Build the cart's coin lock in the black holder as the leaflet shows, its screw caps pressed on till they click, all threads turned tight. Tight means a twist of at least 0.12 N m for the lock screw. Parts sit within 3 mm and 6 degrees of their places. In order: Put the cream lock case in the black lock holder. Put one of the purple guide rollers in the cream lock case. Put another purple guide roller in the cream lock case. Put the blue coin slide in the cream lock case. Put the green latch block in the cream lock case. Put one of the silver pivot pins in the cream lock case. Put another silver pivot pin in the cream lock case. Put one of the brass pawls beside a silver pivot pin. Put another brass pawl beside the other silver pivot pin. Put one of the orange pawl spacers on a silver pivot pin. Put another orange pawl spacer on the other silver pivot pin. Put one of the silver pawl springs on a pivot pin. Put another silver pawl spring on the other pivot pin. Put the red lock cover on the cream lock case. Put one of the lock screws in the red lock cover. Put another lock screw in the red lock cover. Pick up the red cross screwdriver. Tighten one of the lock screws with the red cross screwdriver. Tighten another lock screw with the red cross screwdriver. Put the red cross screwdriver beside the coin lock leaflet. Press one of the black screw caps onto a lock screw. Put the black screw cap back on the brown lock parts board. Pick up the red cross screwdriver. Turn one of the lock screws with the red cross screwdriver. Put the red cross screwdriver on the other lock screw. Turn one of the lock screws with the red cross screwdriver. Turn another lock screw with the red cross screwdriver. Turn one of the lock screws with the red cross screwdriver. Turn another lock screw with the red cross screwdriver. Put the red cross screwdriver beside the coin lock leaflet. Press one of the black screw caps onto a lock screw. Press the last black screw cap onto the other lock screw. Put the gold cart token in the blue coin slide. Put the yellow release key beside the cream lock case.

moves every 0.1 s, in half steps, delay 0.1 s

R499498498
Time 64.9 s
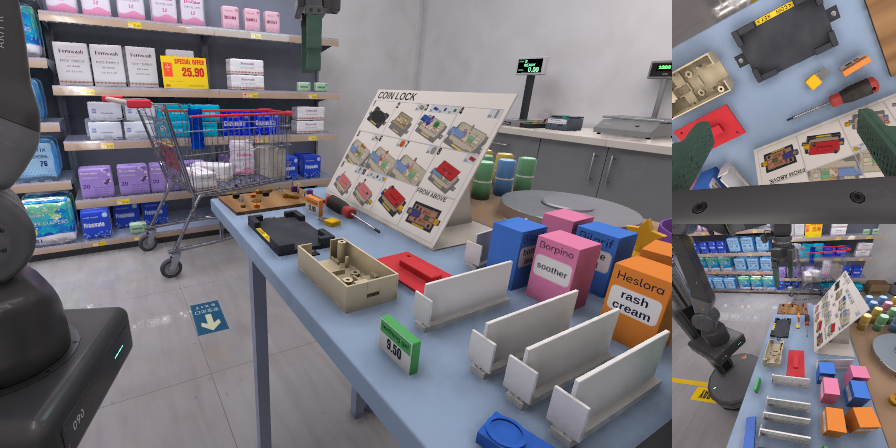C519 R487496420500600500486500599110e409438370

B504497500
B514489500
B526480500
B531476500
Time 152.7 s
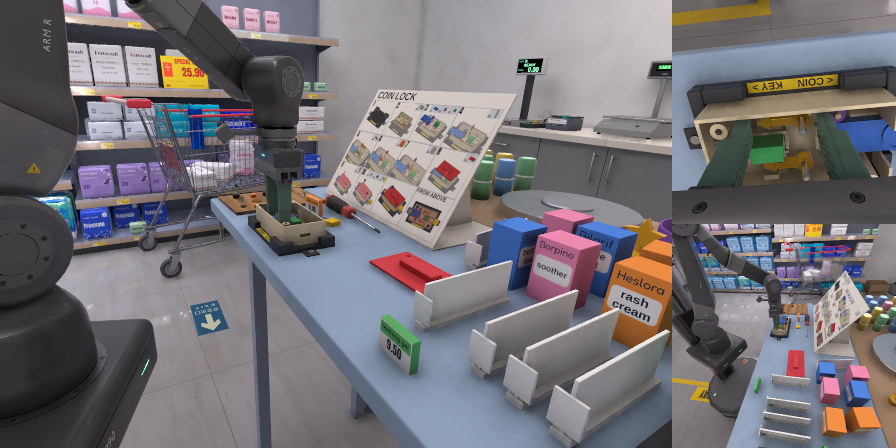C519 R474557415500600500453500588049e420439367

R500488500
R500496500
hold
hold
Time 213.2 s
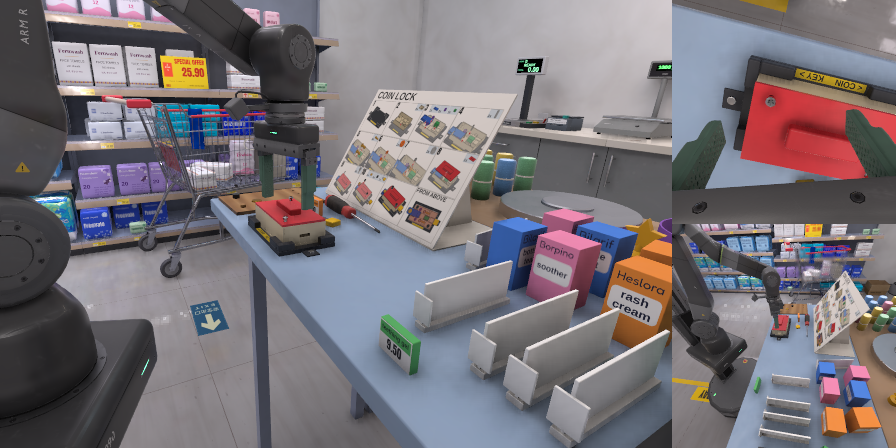C519 R478549409500600500417500556092e418438362

R497498526500418500500
R497500526500420500500
R500502525500422500500
R500504523500430500500
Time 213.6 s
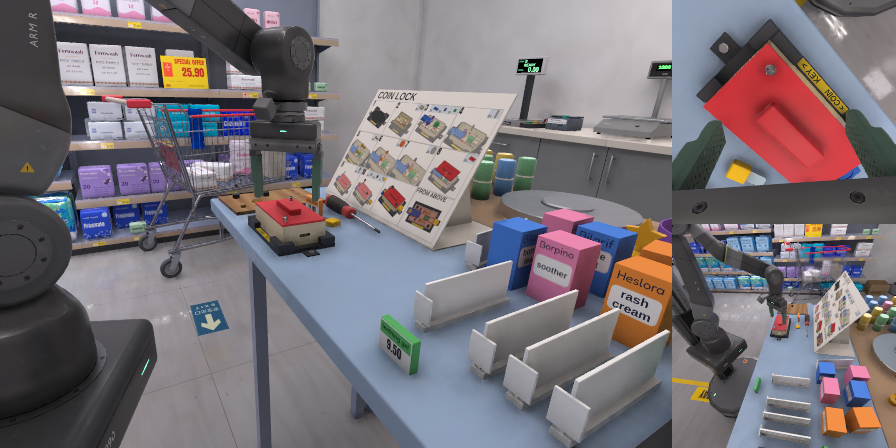C519 R478549415500600500400500501092e420438365

R499504520502440501500
R498506516502450501500
R499510512500460500500
R499518510500468500500
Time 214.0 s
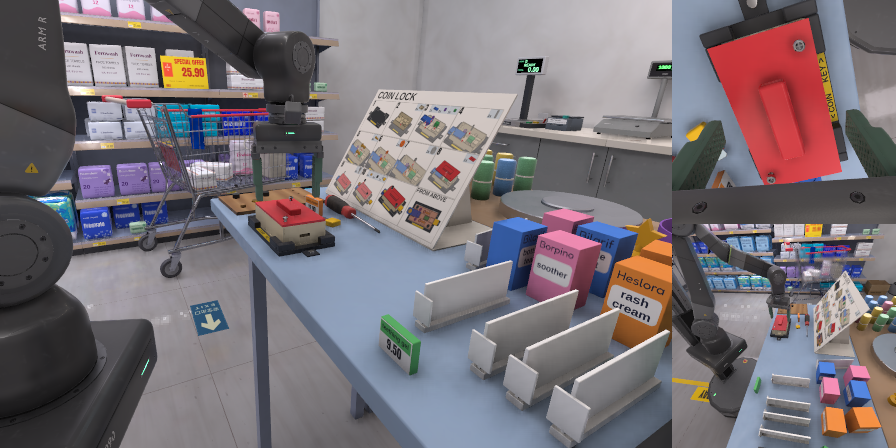C519 R477551419500600500407500463092e421439368

R498528506500474500500
R499534502500482500500
R499536498
R499528498
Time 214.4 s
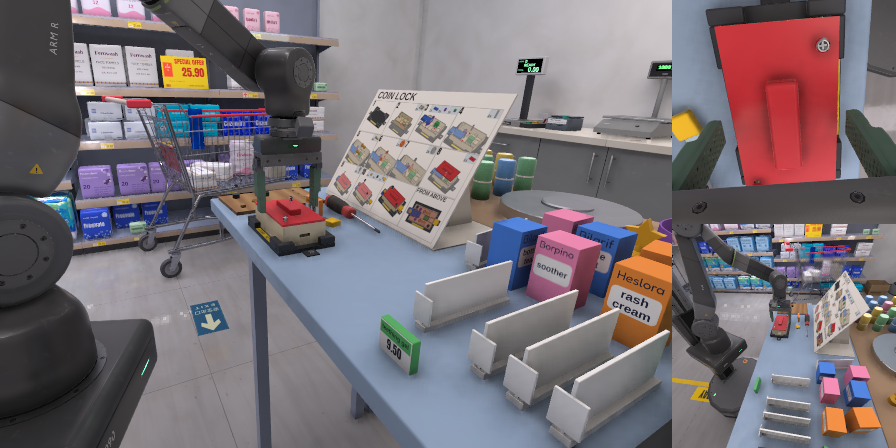C519 R477558420500600500413500451092e424441372

hold
hold
hold
R501500498500500500460
R501500498500500500460
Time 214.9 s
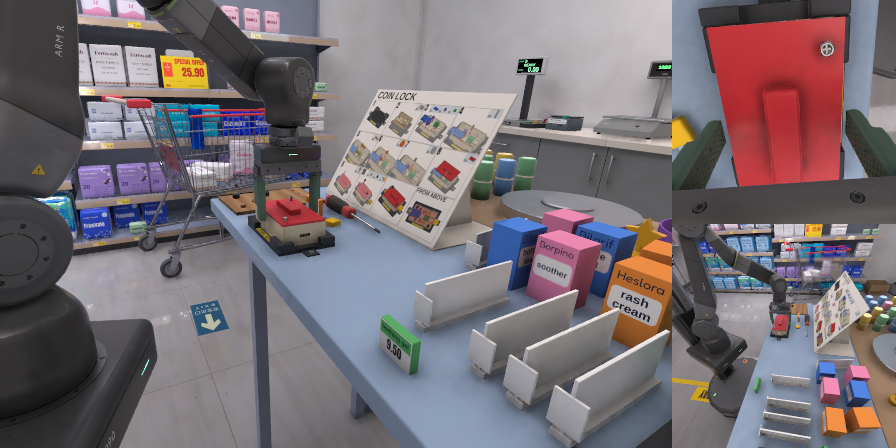C519 R477559420500600500413500451092e424441373

R501498498500500500460
hold
R498498499500500500490
R498498499500500500490
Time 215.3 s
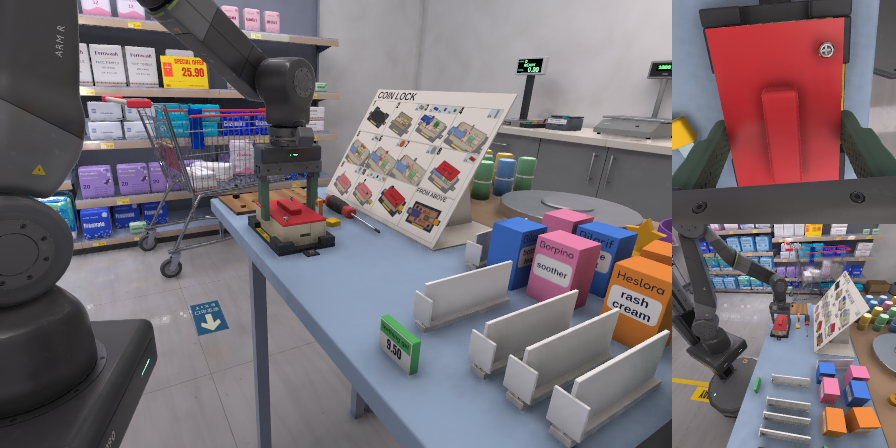C519 R477559420500600500413500451080e424441373

R499498498500500500490
R501498498
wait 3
R499498498500500500512
hold
hold
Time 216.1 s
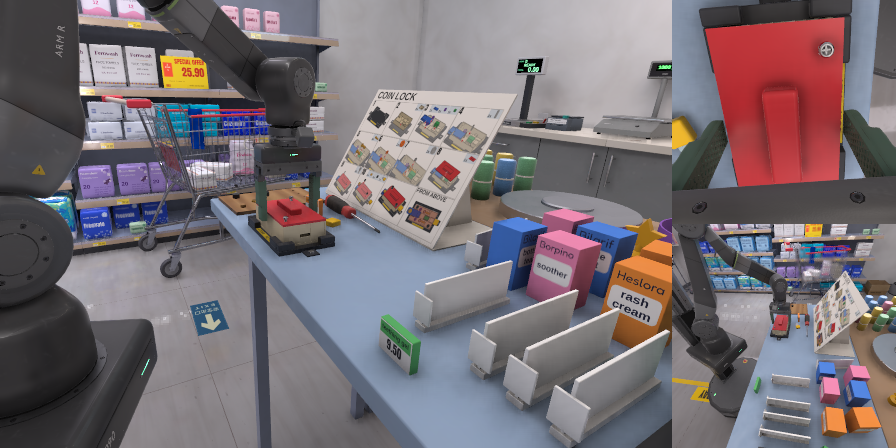C519 R477559420500600500413500451092e424441373

hold
R500490500
R500476500
R499464498
R499462498
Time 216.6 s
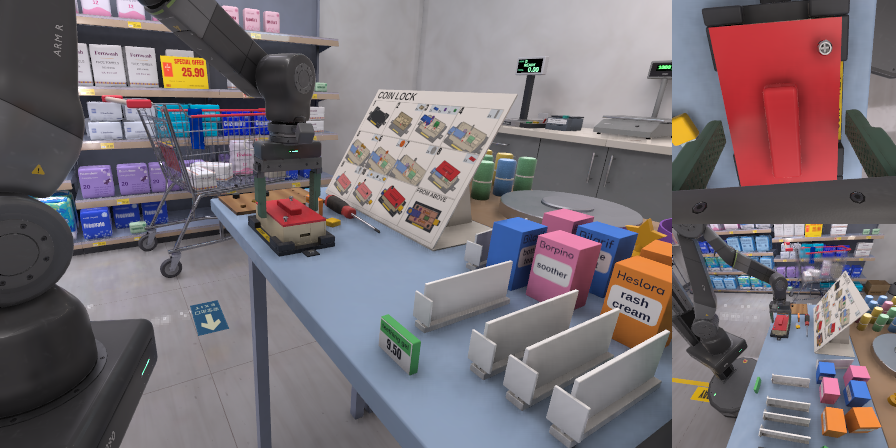C519 R477556420500600499413500451092e423440371

R501470498
hold
hold
R499500498
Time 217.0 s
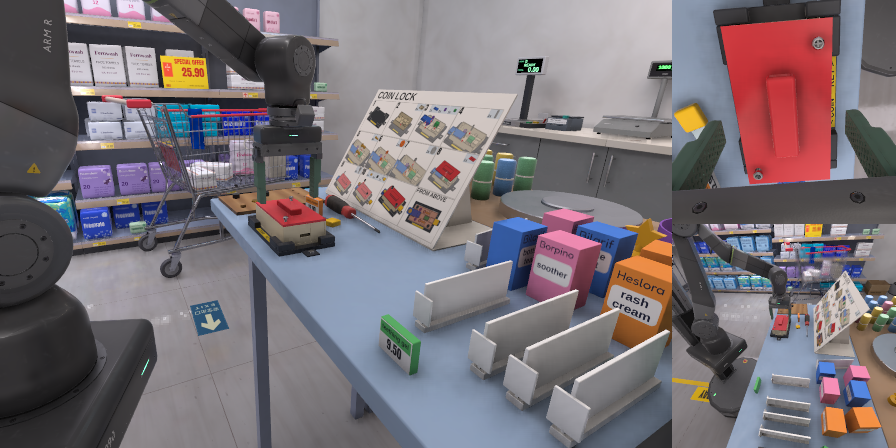C519 R478551420500600499413500451092e422440369

hold
hold
R506492510502500499460
R514486525502500499460
R526486549500498500460
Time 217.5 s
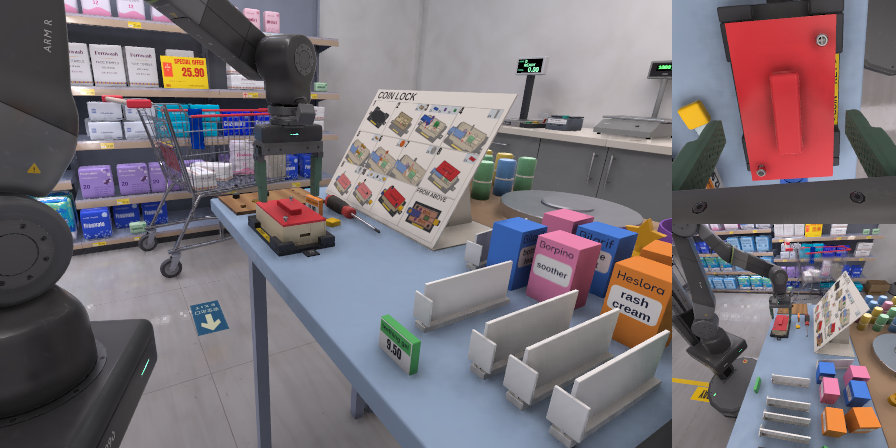C519 R479550422500600500413501451084e422440370

R536492568500498500464
R542496582
R547498585500500500500
R547500587
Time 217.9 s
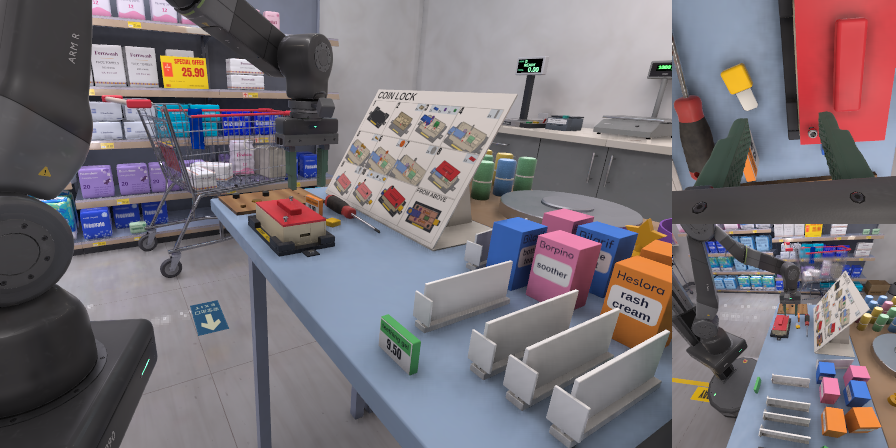C519 R488549439500600500413500450048e430445382

R547500585
R544500582
R540504573
R527510553502498501500
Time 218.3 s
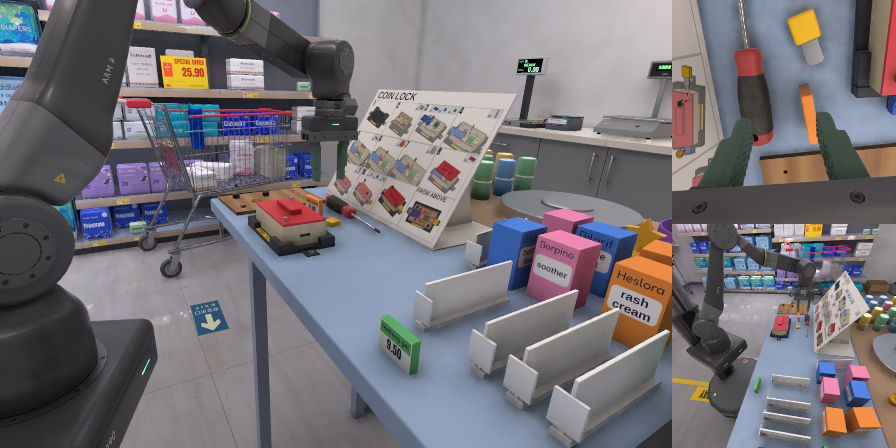C519 R497549457500600499413500450048e438454396

R516512531
R507506514
R501502502501500498500
hold
